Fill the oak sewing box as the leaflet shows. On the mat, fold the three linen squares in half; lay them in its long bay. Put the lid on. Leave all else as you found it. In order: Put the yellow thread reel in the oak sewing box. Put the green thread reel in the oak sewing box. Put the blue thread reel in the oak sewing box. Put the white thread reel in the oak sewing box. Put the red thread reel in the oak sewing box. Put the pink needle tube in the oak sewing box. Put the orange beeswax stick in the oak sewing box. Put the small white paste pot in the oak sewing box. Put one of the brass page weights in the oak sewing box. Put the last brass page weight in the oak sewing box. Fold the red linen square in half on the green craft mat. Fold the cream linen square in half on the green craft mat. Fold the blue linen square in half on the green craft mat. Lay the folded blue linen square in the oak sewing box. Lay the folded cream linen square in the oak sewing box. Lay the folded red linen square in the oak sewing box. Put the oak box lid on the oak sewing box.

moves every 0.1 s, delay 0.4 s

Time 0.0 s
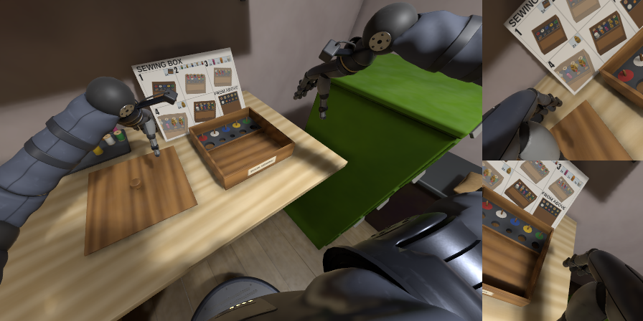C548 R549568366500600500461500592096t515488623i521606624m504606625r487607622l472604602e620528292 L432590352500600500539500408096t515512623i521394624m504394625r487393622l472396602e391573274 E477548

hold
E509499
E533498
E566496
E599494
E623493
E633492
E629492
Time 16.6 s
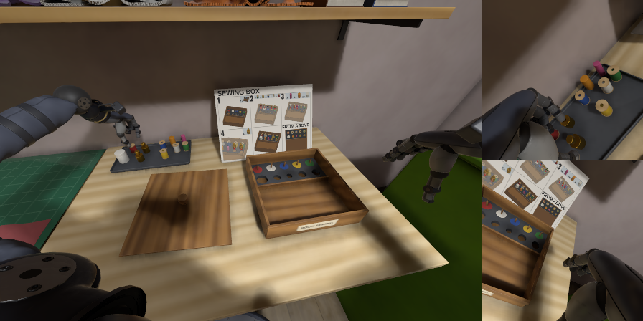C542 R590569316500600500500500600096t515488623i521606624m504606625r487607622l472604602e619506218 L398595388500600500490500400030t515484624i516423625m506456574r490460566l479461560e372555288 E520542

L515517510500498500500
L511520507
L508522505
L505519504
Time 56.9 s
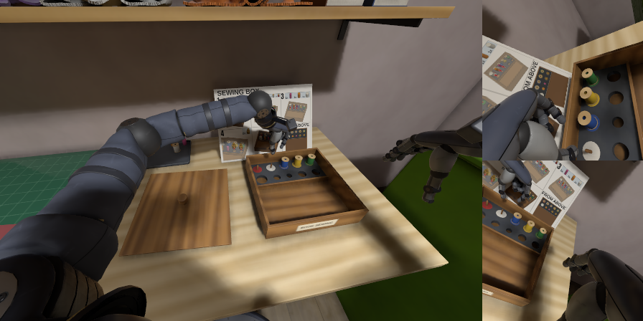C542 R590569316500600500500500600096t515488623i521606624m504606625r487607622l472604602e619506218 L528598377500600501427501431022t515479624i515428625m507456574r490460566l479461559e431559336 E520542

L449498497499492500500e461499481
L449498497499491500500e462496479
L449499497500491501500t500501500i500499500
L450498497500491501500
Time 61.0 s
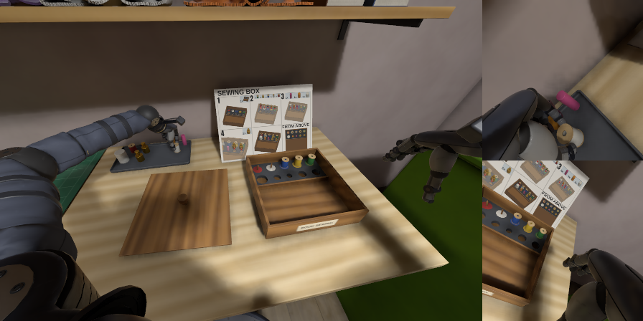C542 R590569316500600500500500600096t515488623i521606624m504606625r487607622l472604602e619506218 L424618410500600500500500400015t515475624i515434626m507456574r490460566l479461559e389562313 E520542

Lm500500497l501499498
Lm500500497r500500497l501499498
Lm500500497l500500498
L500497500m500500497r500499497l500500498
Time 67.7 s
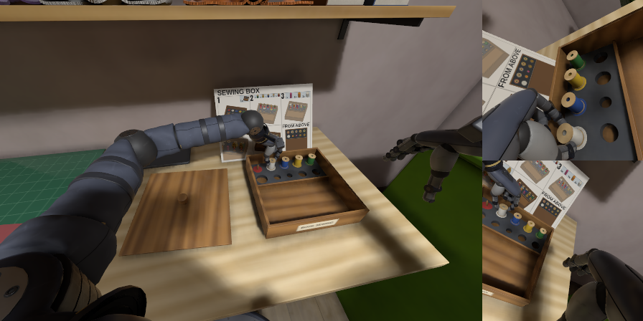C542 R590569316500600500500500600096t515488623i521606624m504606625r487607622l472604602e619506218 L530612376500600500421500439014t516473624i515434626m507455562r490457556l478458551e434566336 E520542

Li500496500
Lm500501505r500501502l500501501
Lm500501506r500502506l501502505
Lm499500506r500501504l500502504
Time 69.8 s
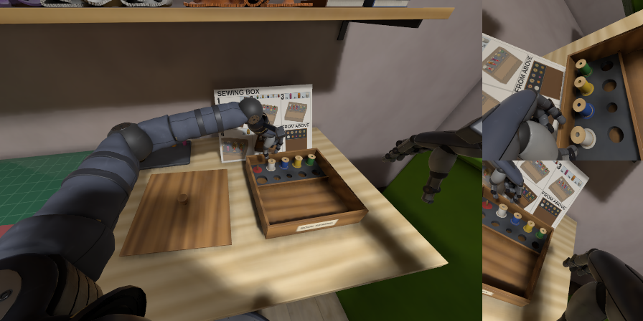C542 R590570316500600499500501600096t515488623i521606624m504606625r487607622l472604602e619506218 L526600376500600500424500436021t515478624i515428626m506457574r490460566l479461559e429560335 E520542

L448498498500483501500e463495482
L448498497500483501500e464495480
L448497497499483500500e467495479
L448498499499483500500t500501500i500499499
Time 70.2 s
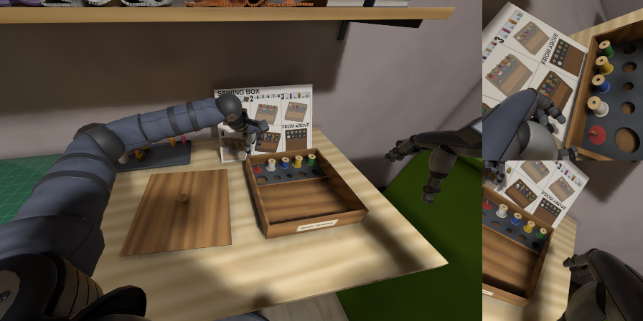C542 R590569316500600500500500600096t515488623i521606624m504606625r487607622l472604602e619506218 L505598376501600500441501419023t515479624i515427626m506457574r490460566l479461559e412559329 E520542

L448498500500482501500
L448499504500484501500i500499500
L449500509500487500500
L450502514499489500500
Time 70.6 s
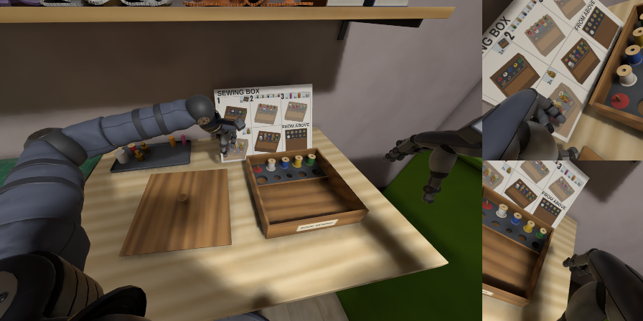C542 R590569316500600500500500600096t515488623i521606624m504606625r487607622l472604602e619506218 L485597375501600500460501408024t515481624i515426626m506457574r490460566l479461559e400557323 E520542

L450502517499489501500
L451502518500489501500
L451502518500490500500
L450502517500490500500
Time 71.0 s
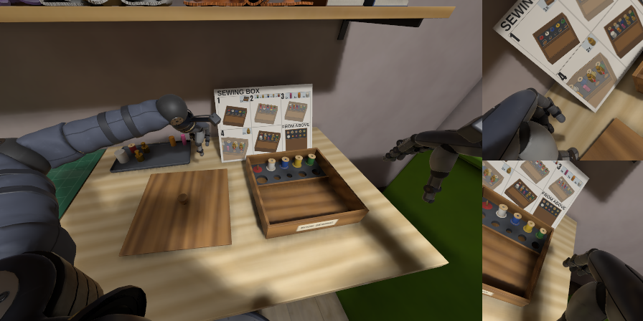C542 R590569316500600500500500600096t515488623i521606624m504606625r487607622l472604602e619506218 L463596377501600501483501401026t515481624i515425626m506457574r490460566l479461559e388557312 E520542

L450502517500489501500
L451502518501489501500e492497490
L451501518501489500500e494496492
L450501518500489500500
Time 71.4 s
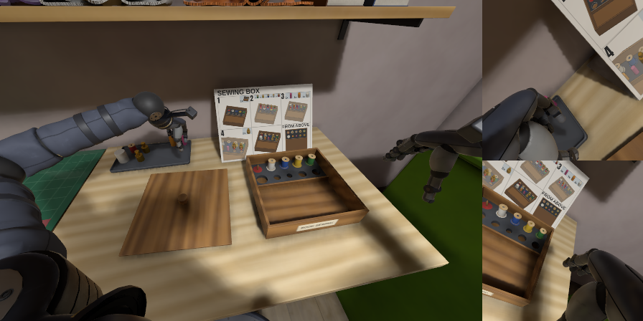C542 R590569316500600500500500600096t515488623i521606624m504606625r487607622l472604602e619506218 L439597385501600499501499400026t515481624i515425626m506457574r490460566l479461559e381557303 E520542

L450502517500489500500
L451502518500490500500
L451502518501490501500
L451502518501489501500
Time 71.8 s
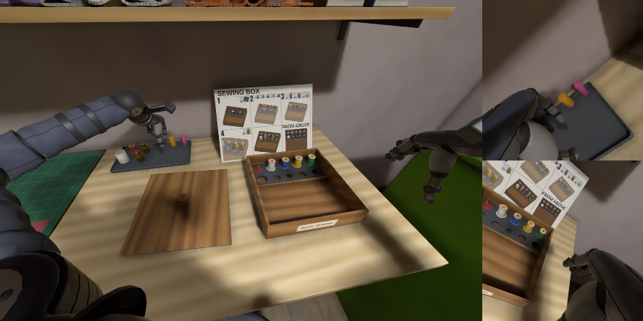C542 R590569316500600500500500600096t515488623i521606624m504606625r487607622l472604602e619506218 L420598392500600500515500401026t515481624i515425626m506457574r490460566l479461559e379556300 E520542

L451501517500489501500
L454504516500490500500
L460509514501491500500
L471516511501493501500
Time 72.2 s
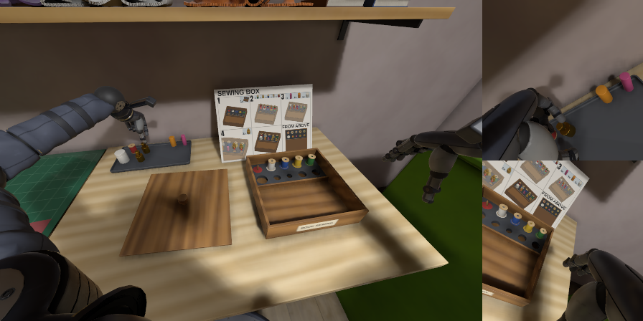C542 R590569315500600500500500600096t515488623i521606624m504606625r487607622l472604602e619506218 L399599400501600500530499405026t515481624i515425626m506457574r490460566l479461559e379557300 E520542

L485524506e503501505
L495526503e502502502
L499523501
L500519499
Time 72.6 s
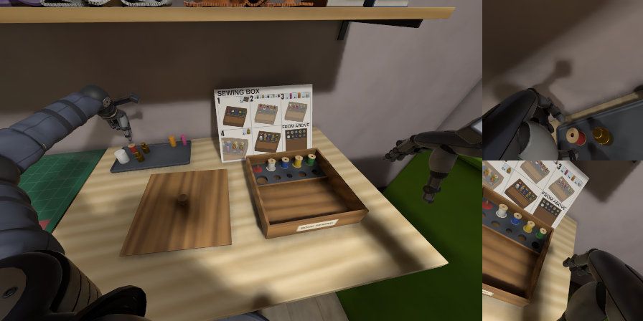C542 R590569315500600500500500600096t515488623i521606624m504606625r487607622l472604602e619506218 L377602407501600500545499411026t515481624i515425626m506457574r490460566l479461559e382558305 E520542

L500514499
L500511500
L501510500
L500508500
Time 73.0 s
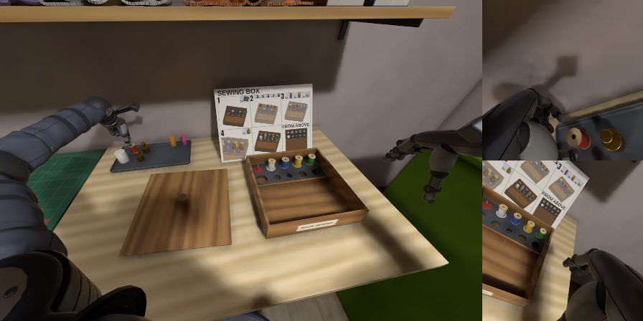C542 R590569316500600500500500600096t515488623i521606624m504606625r487607622l472604602e619506218 L375612409500600500546500411026t515481624i515425626m506457574r490460566l479461559e383559306 E520542

L500504500
hold
hold
hold
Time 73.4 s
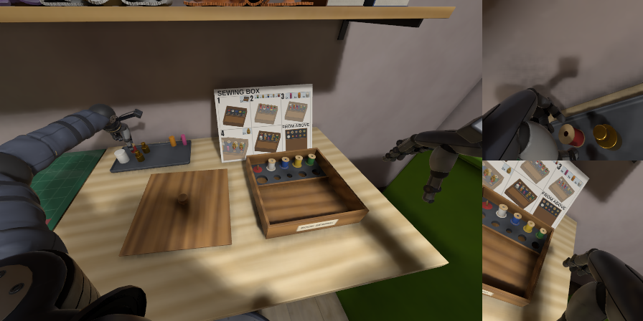C542 R590569316500600500500500600096t515488623i521606624m504606625r487607622l472604602e619506218 L375617408500600500547500411026t515481624i515425626m506457574r490460566l479461559e383560306 E520542

hold
Lt500495500i500505500
Li500506500
Lt500495500i500506500
Lt500496500i500506500
Lt500496500i500506500
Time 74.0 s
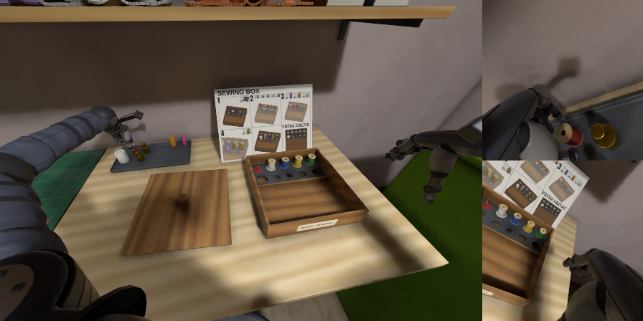C542 R590569316500600500500500600096t515488623i521606624m504606625r487607622l472604602e619506218 L375618408500600500546500411024t515480624i515426626m506457574r490460566l479461559e383561306 E520542

Lt500496500i500506500
Lt500499499i500503499
Lt500494499i500507498m500500499r500500499l500499499
Lt501490498i502511497m500500497r500500497l500500498
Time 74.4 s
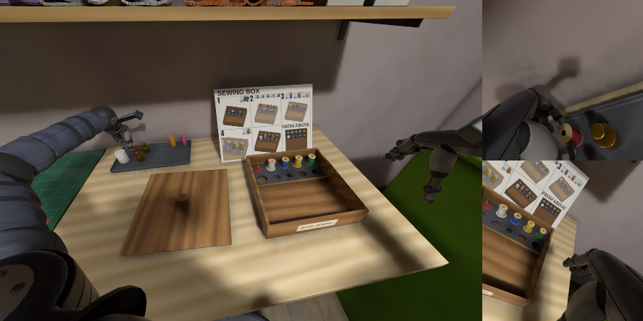C542 R590569316500600500500500600096t515488623i521606624m504606625r487607622l472604602e619506218 L375618408500600500547500411016t515475624i515432626m506457574r490460566l479461559e383561306 E520542

Lt501487497i502511497l501500497
Lt501487497i502512497m500500497r500500497l501499497
Lm500500497r500500497l501499497
Lm500500497
Lm500500497r500500497l500500498
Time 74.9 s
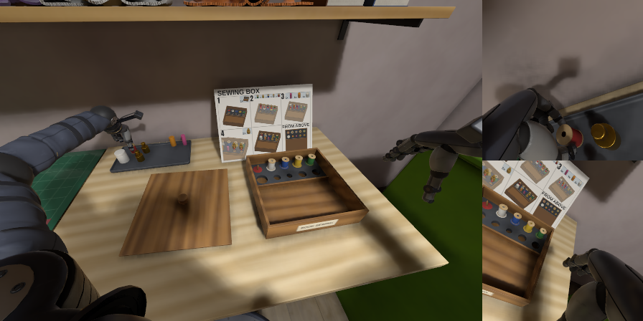C542 R590569316500600500500500600096t515488623i521606624m504606625r487607622l472604602e619506218 L375618408500600500547500411014t515474624i515435626m506456572r490460564l479461558e383561306 E520542

hold
L500499500m500500497r500499497l500500498
L500495500
L500489500m500500497r500499498l500499498
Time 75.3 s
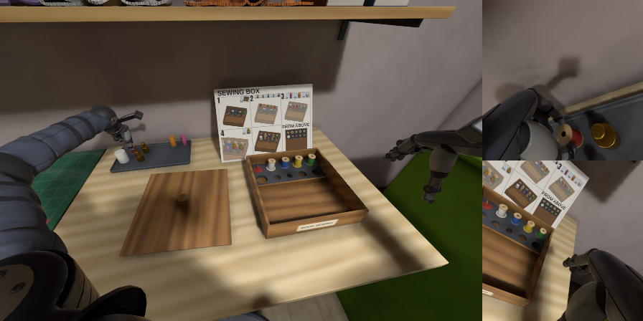C542 R590569316500600500500500600096t515488623i521606624m504606625r487607622l472604602e619506218 L375618408500600500547500411013t515474624i516435626m506456569r490460561l479460555e383561306 E520542

L500483500
L500478499
L500470500m500499499r500499499l500499499
L502465499
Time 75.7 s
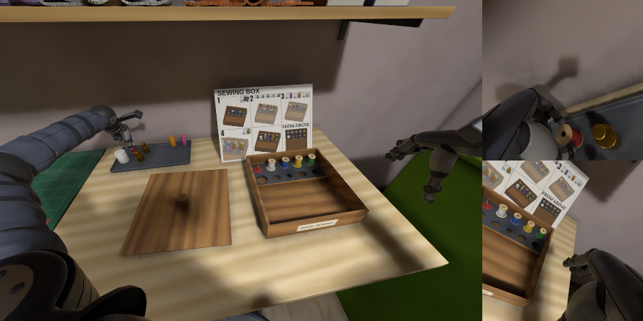C542 R590569315500600500500500600096t515488623i521606624m504606625r487607622l472604602e619506218 L375616408500600500547500411013t515474624i516435626m507456565r490459558l479460552e383560306 E520542

L513465495500502500500
L526470491500504500500
L538482486500507500500
L544493483499508500500
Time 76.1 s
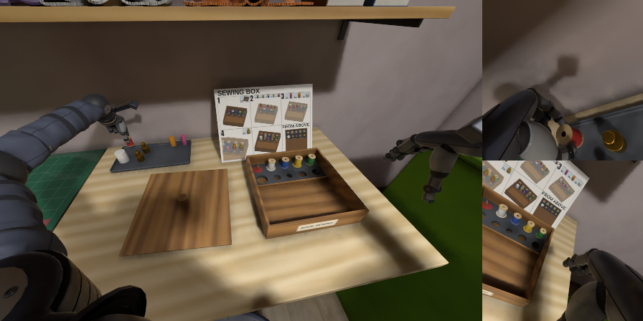C542 R590569316500600500500500600096t515488623i521606624m504606625r487607622l472604602e619506218 L375606408500600500547500412014t515474624i516435626m507456564r490458556l478459551e383559306 E520542

L547499482499508500500
L548500482499508499500
L548499482499509499500
L548499482500509500500
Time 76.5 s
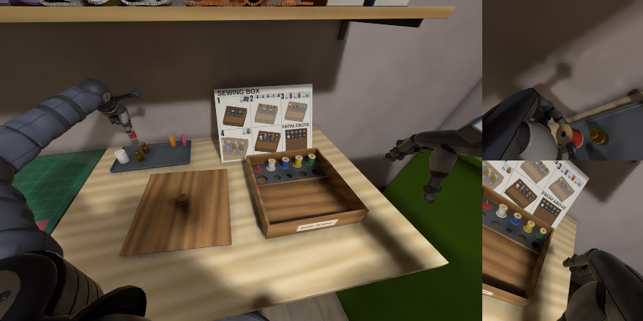C542 R590569316500600499500501600096t515488623i521606624m504606625r487607622l472604602e619506218 L387595404500600501540501408014t515474624i516435626m507455563r490458556l478458551e380556303 E520542

L548499482500509500500e500498501
L548500482499508499500e502497504
L548499482499508499500e503498508
L548499482499509500500e506500509
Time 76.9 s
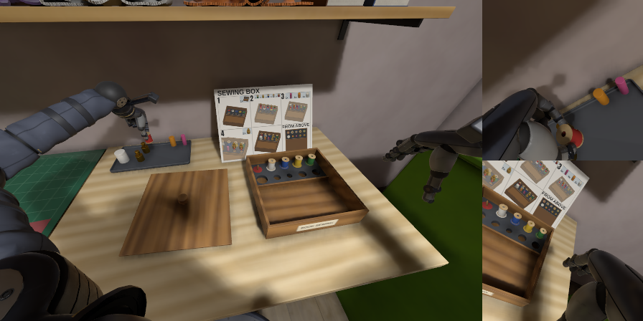C542 R590569316500600499500501600096t515488623i521606624m504606625r487607622l472604602e619506218 L410595395499600501527501404014t515474624i516435626m507455563r490458556l478458551e378556300 E520542

L548499483500509500500e508500511
L547499483500508499500
L547499482499508499500
L547499482499509500500
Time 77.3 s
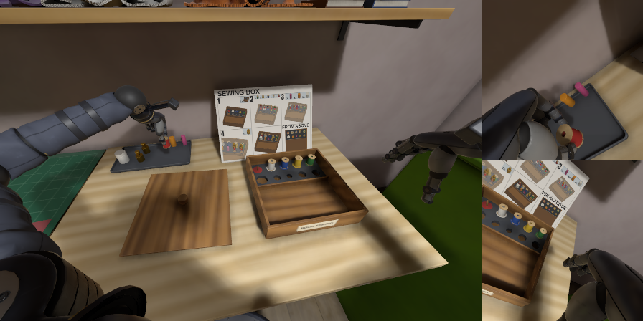C542 R590569315500600499500501600096t515488623i521606624m504606625r487607622l472604602e619506218 L428595388500600500516500401014t515474624i516435626m507455563r490458556l478458551e379556302 E520542

L548499482500509500500
L548499483500509500500
L548499486500510500500e520499521
L549499490499512499500e524497522
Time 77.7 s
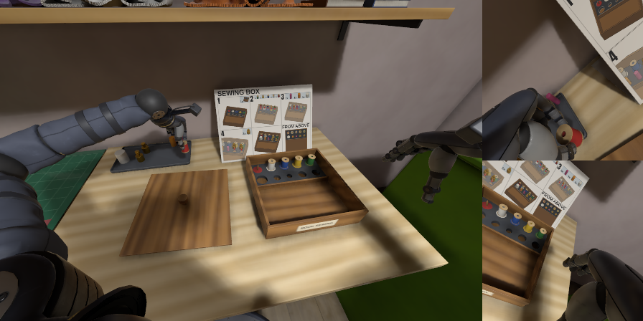C542 R590569316500600500500500600096t515488623i521606624m504606625r487607622l472604602e619506218 L448594380500600500504500400014t515474624i516435626m507455563r490458556l478458551e383556307 E520542

L549500495499514499500
L549501500500516500500t502487497r499499500
L549502502500517500500
L550501502500518499500
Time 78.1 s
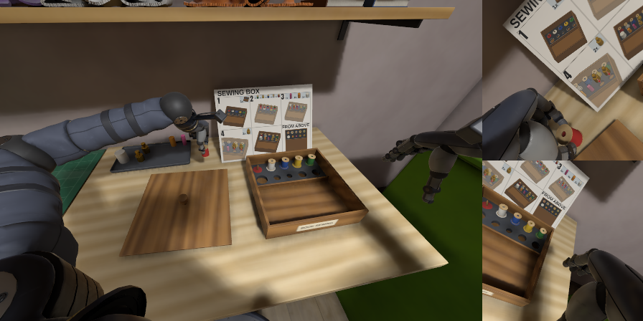C542 R590569316500600499500501600096t515488623i521606624m504606625r487607622l472604602e619506218 L469594374500600500489500401014t515474624i516435626m507455563r490458556l478458551e391557315 E520542

L549501502500518499500e532499518
L547501502500517500500
L543502501501515500500
L537504501501513499500
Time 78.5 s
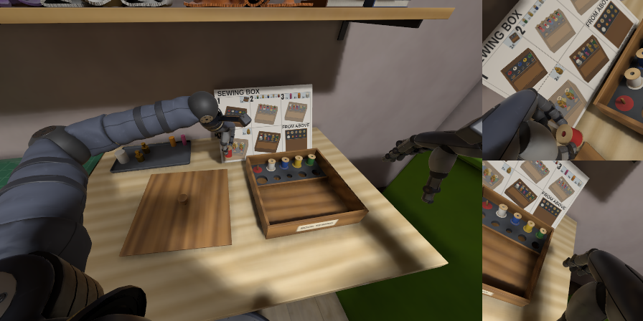C542 R590569315500600500500500600096t515488623i521606624m504606625r487607622l472604602e619506218 L490595373500600499466499406014t515474624i516435626m507455563r489457556l478458551e404557325 E520542

L526510501500509499500
L515516501500505499500
L507519500
L502518500501501500500
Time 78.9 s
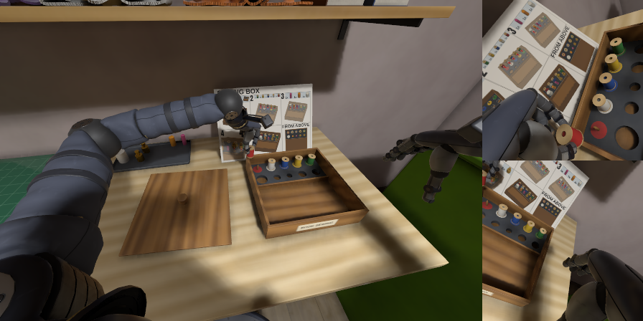C542 R590569316500600500500500600096t515488623i521606624m504606625r487607622l472604602e619506218 L510595374499600499444499417014t515474624i516435626m507455563r489457556l478458551e417557332 E520542

L500514500
L499509500
L499504500
hold
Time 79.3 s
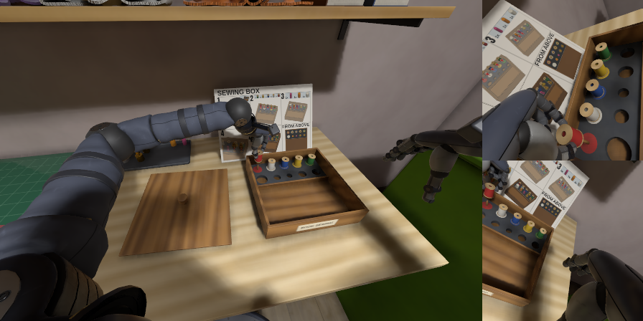C542 R590569316500600500500500600096t515488623i521606624m504606625r487607622l472604602e619506218 L516602374500600500439500421014t515474624i516435626m507455563r489457556l478458551e423560334 E520542

hold
hold
L500501499
L501502498
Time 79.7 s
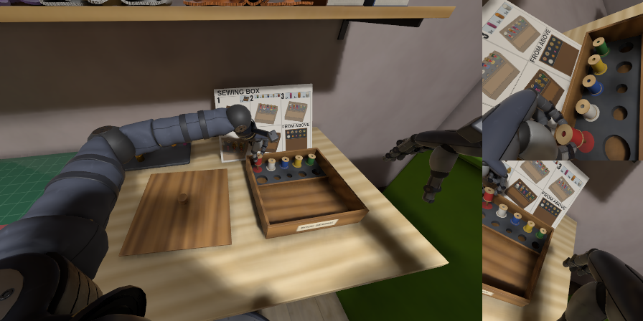C542 R590569316500600500500500600096t515488623i521606624m504606625r487607622l472604602e619506218 L516605374500600500438500421014t515474624i516435626m507455563r489457556l478458551e423562333 E520542

L501503498
L500503499
L500505500
L500507500
L500508500
L500507500
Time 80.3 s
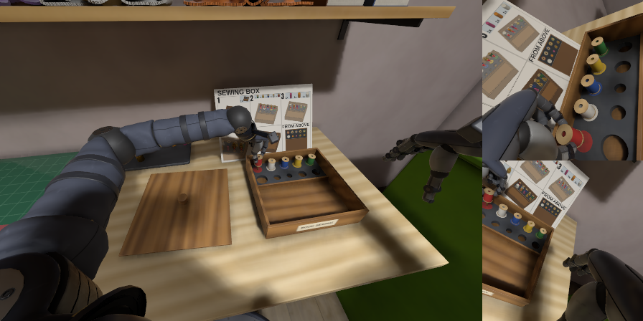C542 R590569316500600500500500600096t515488623i521606624m504606625r487607622l472604602e619506218 L516606374500600500438500421014t515474624i516435626m507455563r489457556l478458551e423563333 E520542

L500506500
L500504500
L500502500
hold
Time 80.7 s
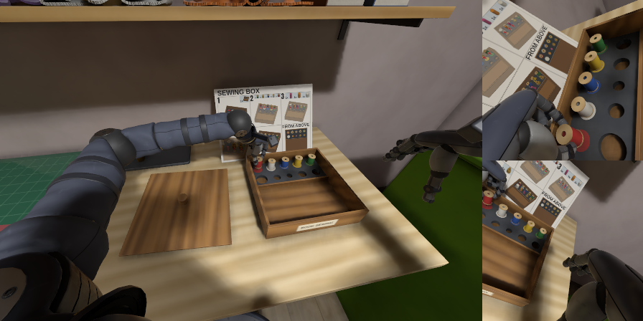C542 R590569316500600500500500600096t515488623i521606624m504606625r487607622l472604602e619506218 L516609374500600500438500421014t515474624i516435626m507455563r489457556l478458551e423565333 E520542

hold
hold
Lt501494499i500506499
Lt499500500i500501500
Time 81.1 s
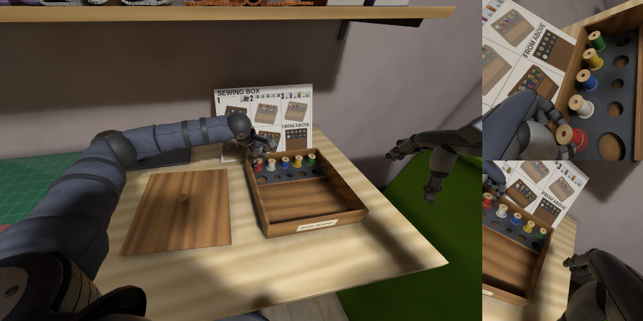C542 R590569316500600500500500600096t515488623i521606624m504606625r487607622l472604602e619506218 L516611374500600500438500421014t515474624i516435626m507455563r489457556l478458551e423565333 E520542

Lt500502500i500499500
Lt500503500i501498500
Lt500503500i500496500
Lt500503500
Lt500501500i500497500m500501504r500502503l500501503
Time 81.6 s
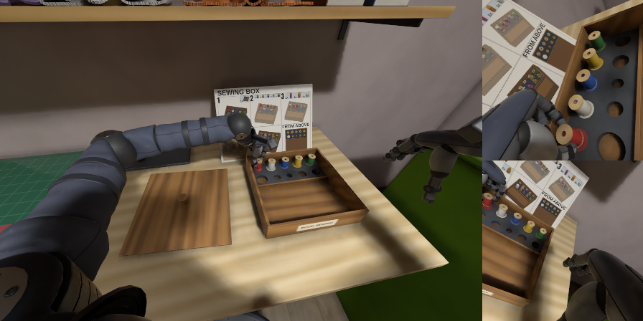C542 R590569316500600500500500600096t515488623i521606624m504606625r487607622l472604602e619506218 L516611374500600500438500421015t515475625i515434626m507455563r489457556l478458551e423565333 E520542

Lt500499500m500500506r501503504
Lt500499500i500499499m500500506r500502507l501502506
Lm500500506r500501505l501501504
Lm500501505r500500504l500500503
